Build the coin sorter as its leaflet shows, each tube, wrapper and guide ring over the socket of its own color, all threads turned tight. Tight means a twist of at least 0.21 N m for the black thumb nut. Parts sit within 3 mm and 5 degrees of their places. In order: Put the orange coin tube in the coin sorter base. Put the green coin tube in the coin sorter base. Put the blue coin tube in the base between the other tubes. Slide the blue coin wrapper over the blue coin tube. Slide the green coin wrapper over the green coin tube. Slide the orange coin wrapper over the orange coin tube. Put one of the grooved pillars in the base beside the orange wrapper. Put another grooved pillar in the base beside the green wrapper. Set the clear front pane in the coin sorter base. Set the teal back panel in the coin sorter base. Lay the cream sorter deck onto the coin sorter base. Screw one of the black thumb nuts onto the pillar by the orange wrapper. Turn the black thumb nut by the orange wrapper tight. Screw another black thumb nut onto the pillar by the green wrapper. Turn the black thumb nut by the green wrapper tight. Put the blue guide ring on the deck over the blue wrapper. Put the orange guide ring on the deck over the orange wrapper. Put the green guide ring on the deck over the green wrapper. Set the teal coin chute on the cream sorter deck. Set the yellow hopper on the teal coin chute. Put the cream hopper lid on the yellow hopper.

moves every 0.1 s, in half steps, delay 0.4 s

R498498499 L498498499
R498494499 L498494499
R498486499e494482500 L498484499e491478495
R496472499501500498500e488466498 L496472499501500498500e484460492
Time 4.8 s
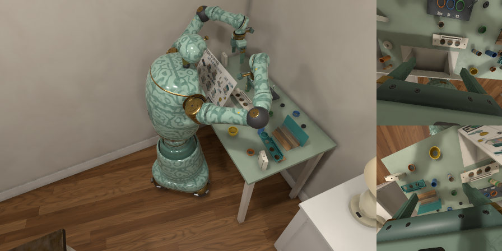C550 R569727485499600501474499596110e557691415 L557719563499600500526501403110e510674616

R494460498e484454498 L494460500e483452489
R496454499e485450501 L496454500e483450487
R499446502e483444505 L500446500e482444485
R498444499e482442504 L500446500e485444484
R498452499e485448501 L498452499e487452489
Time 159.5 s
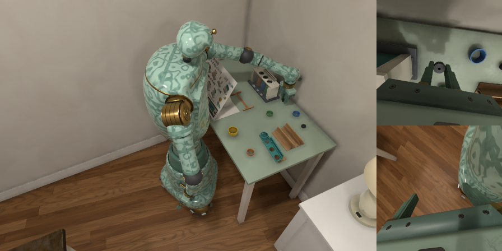C550 R460871406459591504541515590110e485751384 L633784532500600501529501404027e568710558

L455452591500436502500
L452466597500434502500
L448480600498434500500
L449490601500434500500
L449498603500434502500
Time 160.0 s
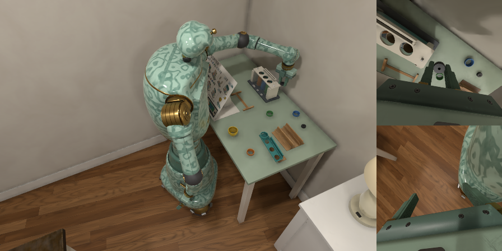C550 R460872406459591504541515590110e485751384 L626759545500600501570501429027e562697577

L451504601500436502500
L451510601500436500500
L452516599500438500500
L459518584500452500500
L468518565502468500500
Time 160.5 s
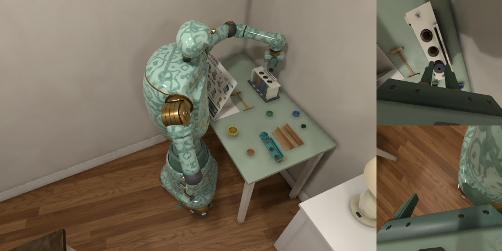C550 R460871406459591504541515590110e485751384 L613754572499600501599501483027e546691596

L484510534502484500500
L495504511
hold
L500498500500500500500
L500500498
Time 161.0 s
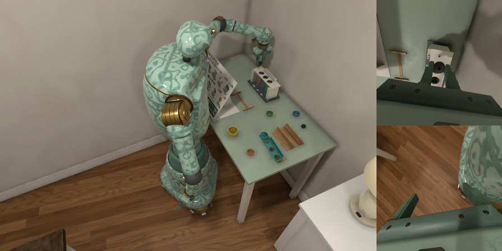C550 R460871406459591504541515590110e485751384 L601758596499600501595501532027e532687605

L499514496
L501528496
L502530498
L500526498500506500500
L498516498500532500500
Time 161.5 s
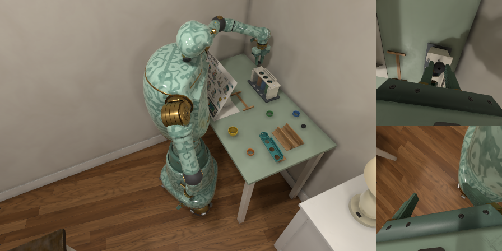C550 R460871406459591504541515590110e485751384 L600760597499600501594501535027e531687606

L498508500500562500500
L500502500500576500500
L500502500500578500500
L498502500500578500500
L498502500500578500500
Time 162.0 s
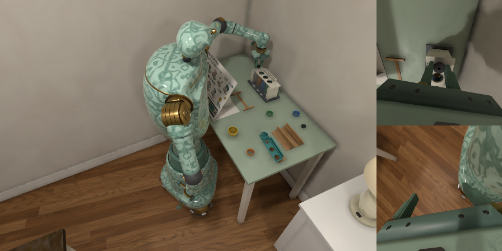C550 R460871406459591504541515590110e485751384 L600766597499600501598501518027e533689605

L500502500500578500500
L500502500500578502500
L500502500500578502500
L500502500500578500500
L500502500500578500500
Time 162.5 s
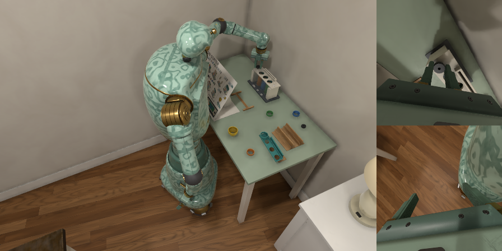C550 R460871406459591504541515590110e485751384 L600767597500600501584501446027e533690605

L500502500500578500500
L500504500500580500500
L500504500500578500500e502496500
L500502500500578500500
L502500500500580500500
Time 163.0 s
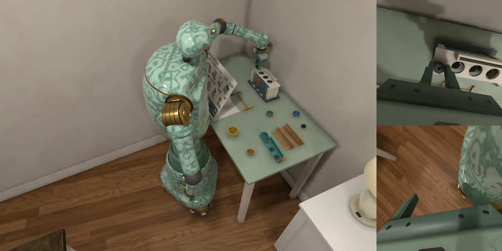C550 R460871406459591504541515590110e485751384 L600768597499600501525501403027e533690605

L502500498500590500500
L502500498500600500500
L500500498500606502500
L500500498500608502500
L500500498500608502500
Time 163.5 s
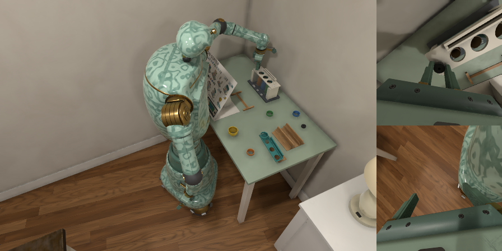C550 R460871406459591504541515590110e485751384 L600768597499600501451500413027e533690604

L500500498500606500500
L500500498500606502500
L500500498500606502500
L500500498500606502500
L500500498500608502500e504498499
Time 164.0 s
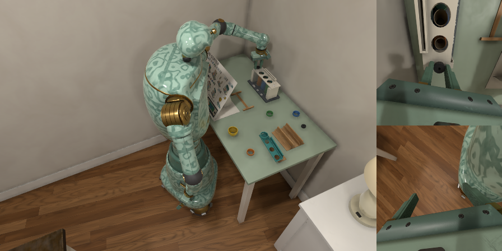C550 R460871406459591504541515590110e485751384 L600768597500600501400500494027e533691605

L500500498500606502500
L500500498500606502500
L500500498500606502500
L500500498502600502500
L500500498502562500500
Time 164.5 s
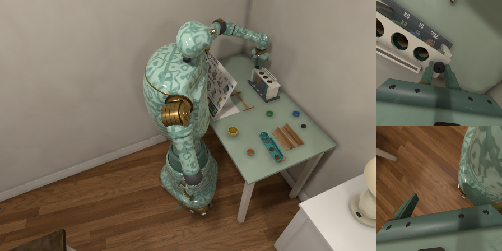C550 R460872406459591504541515590110e485751384 L600768597500600500443499582027e533691605

hold
L500500500500504500500
hold
hold
L500500498500500500510
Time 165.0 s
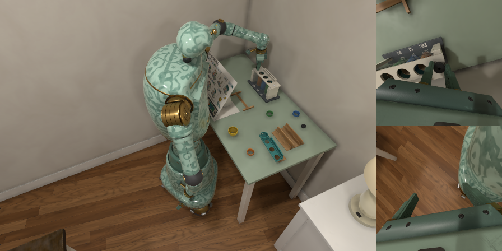C550 R460871406459591504541515590110e485751384 L600769597499600500516500599027e533692605

hold
L500500500
hold
L500500500500492500500
L500500500500452500500
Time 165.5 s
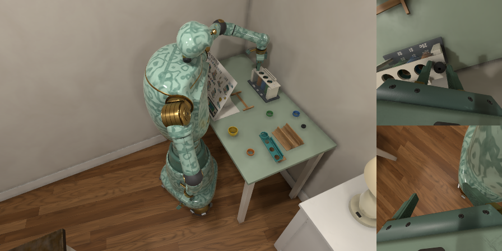C550 R460871406459591504541515590110e485751384 L600769597499600500517500598037e533692605

L500498500500410500500
L500498500500390500500
L498498500500388500500
L498500500500388500500
L500500500500386500500
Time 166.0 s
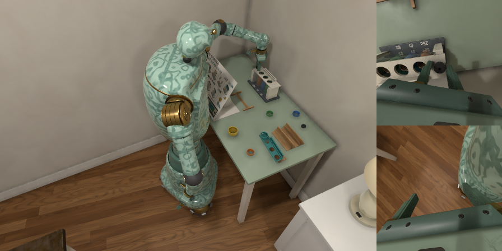C550 R460871406459591504541515590110e485751384 L601769597499600500492500600037e533692604

L500498500500388500500
L500498500500388500500e500488500
L500498500500388500500
L500498500500388500500
L498500500500388500500
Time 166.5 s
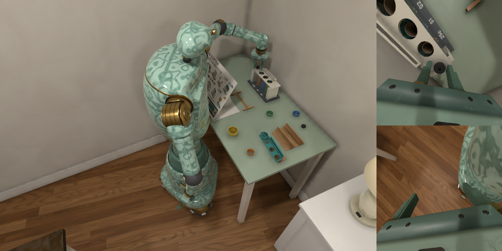C550 R460871406459591504541515590110e485751384 L600769597499600500409499541037e533692604

L500500500500388500500
L500498500500386500500
L500498498500388498500
L498498500500388498500
L498498500500388500500
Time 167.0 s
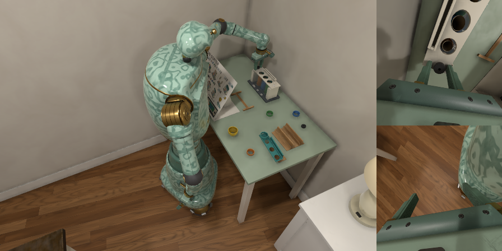C550 R460871406459591504541515590110e485751384 L600769597499600500420499440037e533690604

L500498500500388500500
L500500500500388500500
L500500500500388500500
L500498500500388498500
L498498500500388498500
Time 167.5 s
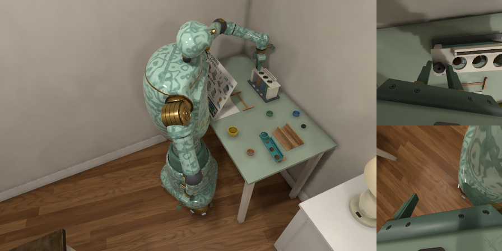C550 R460871406459591504541515590110e485751384 L600768597499600501515501401037e533690604

L498498500500396500500
L500500500500434500500
L500500498
hold
hold
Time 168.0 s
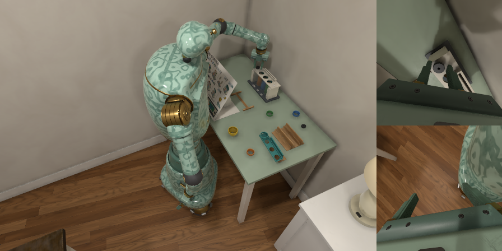C550 R460871406459591504541515590110e485751384 L600768597499600501593501464037e533690604

L498500502
L498500502500500500481
hold
hold
hold
L498498500500508500500
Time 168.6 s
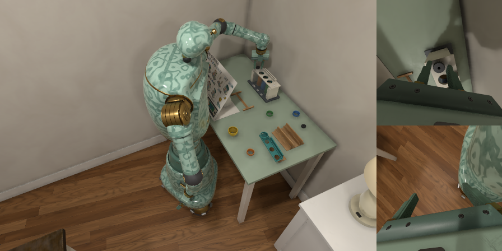C550 R460871406459591504541515590110e485751384 L600768597499600501599501483037e533690604

L498498500500548500500
L500498500500590500500
L500498500500608500500e502496500
L498500500500612500500
L498500500500612502500
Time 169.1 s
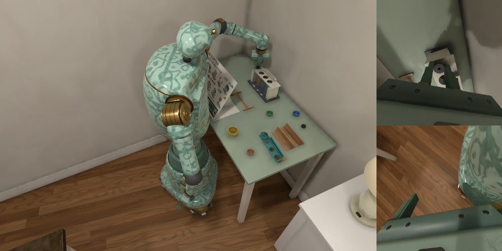C550 R460871406459591504541515590110e485751384 L600768597499600501597501476027e533690604

L498498500500612502500
L498500500500612502500
L498500500500612502500
L498500500502612502500
L498500500502614502500
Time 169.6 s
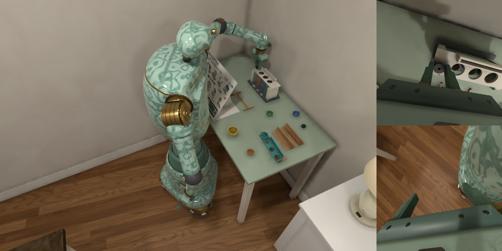C550 R460871406459591504541515590110e485751384 L600768597500600501529501404027e533690605

L498500500502614502500
L498500500502612500500
L500500500502612500500
L500500500502612502500
L500500500502612500500e502496500
